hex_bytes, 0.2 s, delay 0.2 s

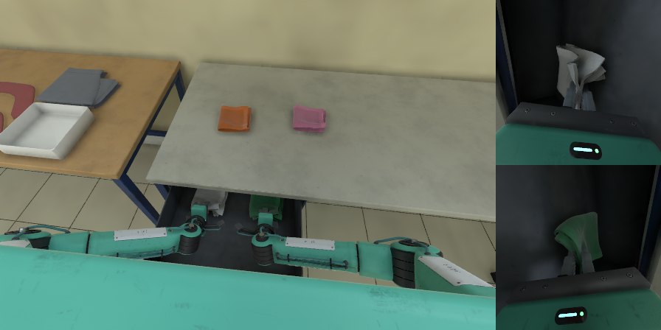R 66 806 347, 8 59 80, 6 -80 59, 12. L -161 807 376, 10 60 80, -7 80 -59, 11. Base. Head 6 54. Camera 1470, 0 81 58, 100 0 0

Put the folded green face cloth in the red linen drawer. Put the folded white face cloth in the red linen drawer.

80182182E7F07E9814F147FD7D883B800800800F2F800800800800800
